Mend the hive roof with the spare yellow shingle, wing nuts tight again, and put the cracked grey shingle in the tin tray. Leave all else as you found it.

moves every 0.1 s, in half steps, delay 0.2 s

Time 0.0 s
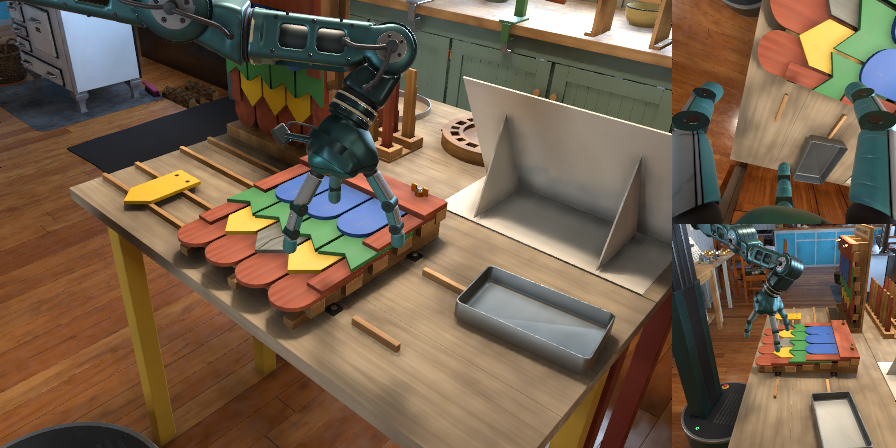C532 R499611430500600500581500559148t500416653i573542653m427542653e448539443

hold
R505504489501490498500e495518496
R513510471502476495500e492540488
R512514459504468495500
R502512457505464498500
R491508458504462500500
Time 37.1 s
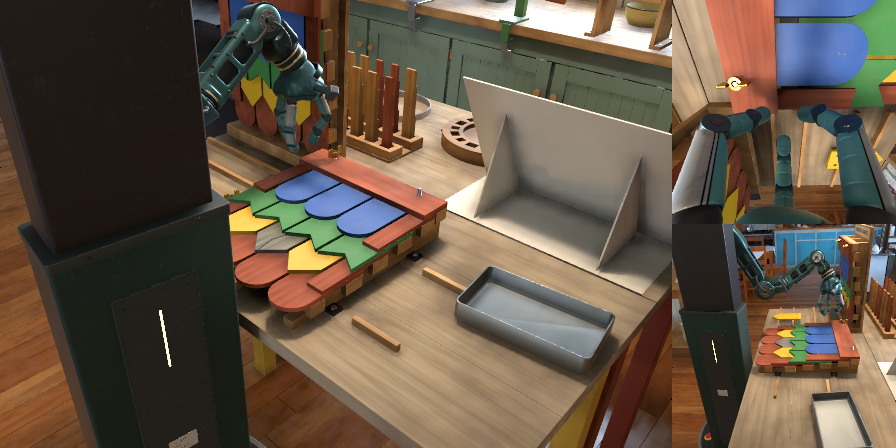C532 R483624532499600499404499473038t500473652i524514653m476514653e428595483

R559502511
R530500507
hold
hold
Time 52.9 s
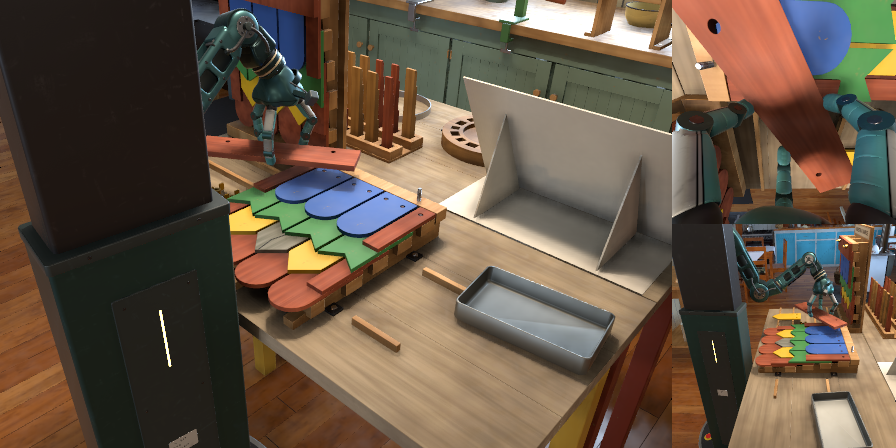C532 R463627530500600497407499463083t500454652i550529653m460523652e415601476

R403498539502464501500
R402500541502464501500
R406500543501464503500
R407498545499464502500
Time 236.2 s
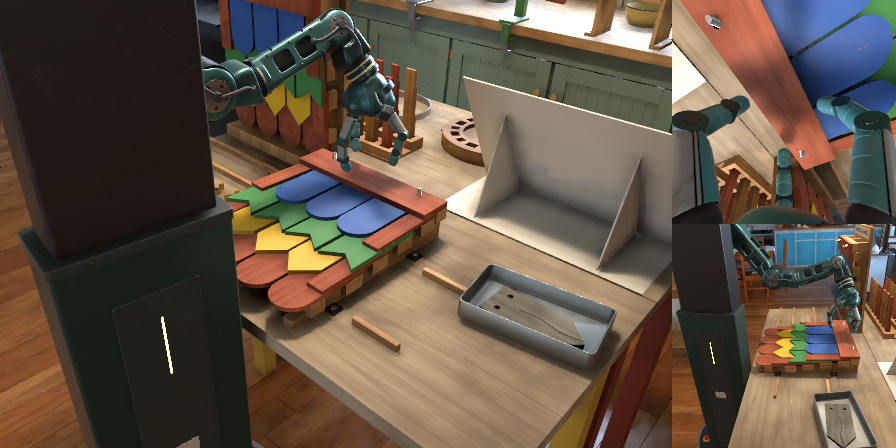C532 R505625517499600499402500518084t500448653i543525653m457525652e437585480

R391502523499480502500t500511500i489494500m511494500
R393502523500478500500t500512500i489494500m511494500
R393502522500478500500t500512500i494496500m510494500
R392500521501480503500t500512500i495497500m505497500
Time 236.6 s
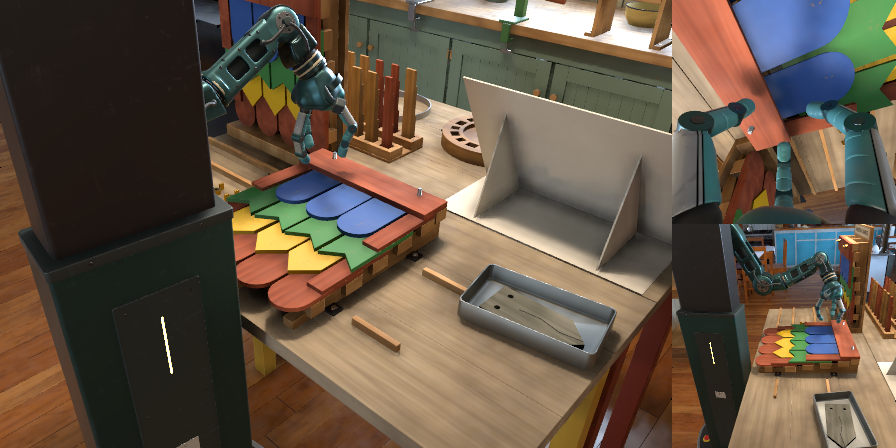C532 R482625522500600499400500503059t500457653i531518653m469518653e423592476

R389500522501480503500t500504500i496498499m503498499
R393502522500480500500t500511497i484491494m514492494
R393502522500480500500t500503500i498499500m501499500
R393510522501480503500t500506498i495497498m505497498
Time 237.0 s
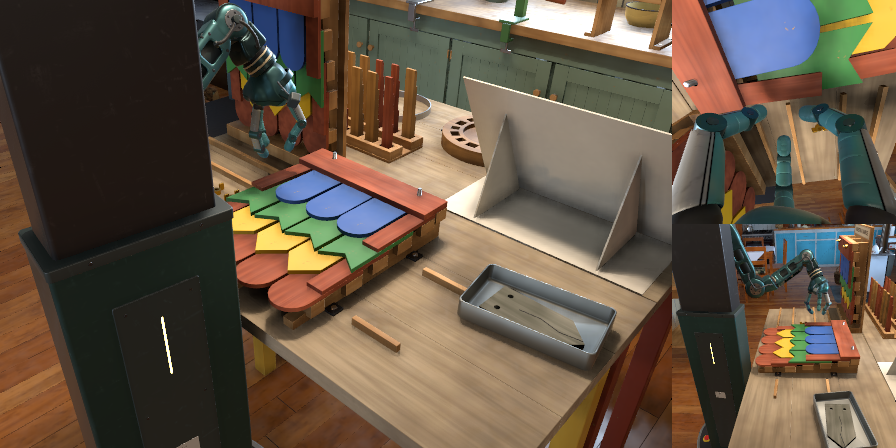C532 R459625527500600500401500488041t500468653i524514652m477513652e412595471

R400522520501480503500t500512496i488493494m512493494
R429554516499486502500t500501501i504502502m496502502
R461582509i507504503m493504503
R486584502501498503500t500493503
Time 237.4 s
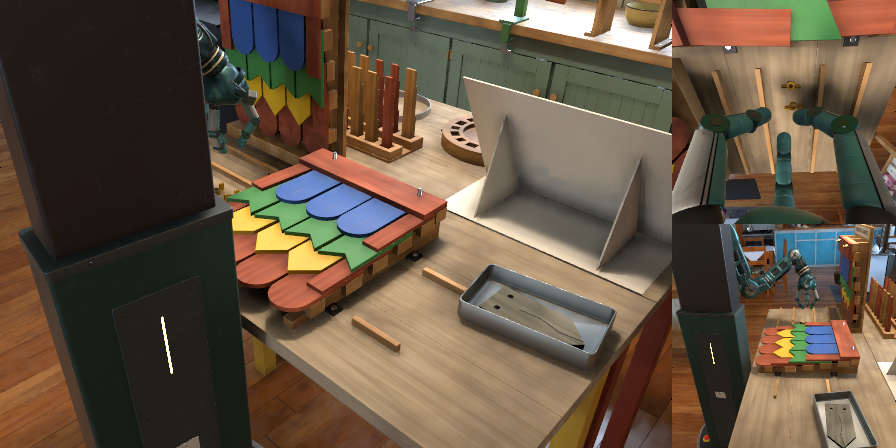C532 R438628531501600500403501474017t500479649i513507648m487507648e405597467

R497562501
R501534498
hold
R500502500
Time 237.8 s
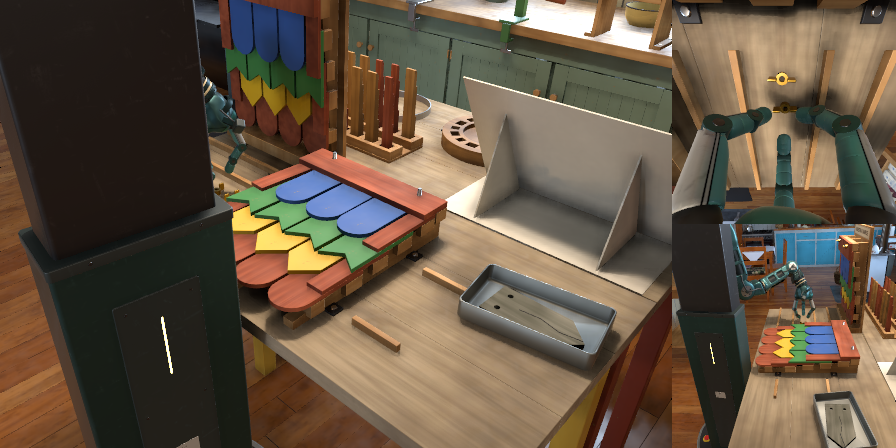C532 R435644532500600500404500472035t500474652i522513652m478513652e404598463

hold
hold
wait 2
R498516499501492498500
R497534501499484497500
